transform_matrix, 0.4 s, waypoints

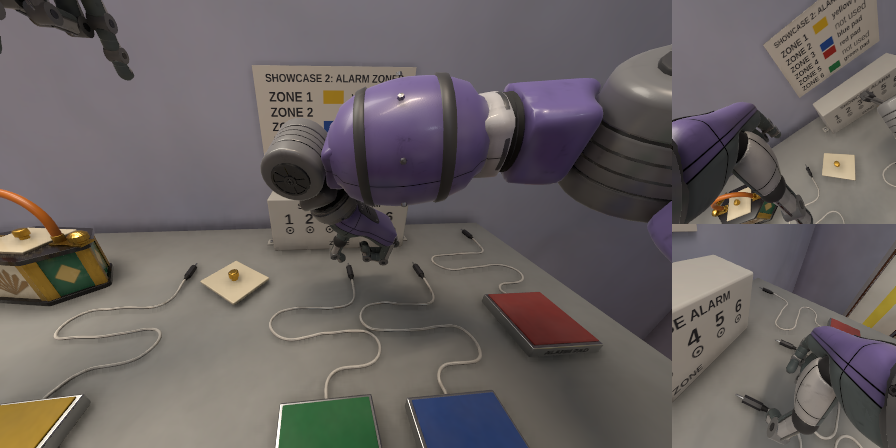R 561 -68 59, 27 6 -96, 7 -100 -4, 32, tips 16 11 118, 17 72 108, 6 43 75, -10 40 66. L 478 212 339, 0 0 -100, -100 0 0, 71, tips 15 12 123, 15 -104 124, 6 -43 75, -10 -40 66. Base. Head -3 26. Camera 228 -4 295, 89 -5 -45, -5 -100 0
right matrix: 0.962 0.072 0.265 0.561 0.058 -0.996 0.060 -0.068 0.268 -0.042 -0.962 0.059; gripper: 0.032; thumb: 0.016 0.011 0.118; index: 0.017 0.072 0.108; middle: 0.006 0.043 0.075; ring: -0.010 0.040 0.066
left matrix: 0.001 -1.000 -0.001 0.478 -1.000 -0.001 0.000 0.212 0.000 0.001 -1.000 0.339; gripper: 0.071; thumb: 0.015 0.012 0.123; index: 0.015 -0.104 0.124; middle: 0.006 -0.043 0.075; ring: -0.010 -0.040 0.066
base: 0.000 0.000 0.000
head: -0.052 0.462

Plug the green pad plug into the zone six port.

right matrix: 0.968 0.046 0.247 0.567 0.044 -0.999 0.012 -0.056 0.247 -0.001 -0.969 0.046; gripper: 0.013; thumb: 0.017 0.027 0.107; index: 0.017 0.065 0.108; middle: 0.006 0.043 0.074; ring: -0.010 0.041 0.066
left matrix: 0.000 -1.000 -0.001 0.478 -1.000 0.000 -0.001 0.212 0.001 0.001 -1.000 0.339; index: 0.015 -0.106 0.124; ring: -0.010 -0.041 0.066
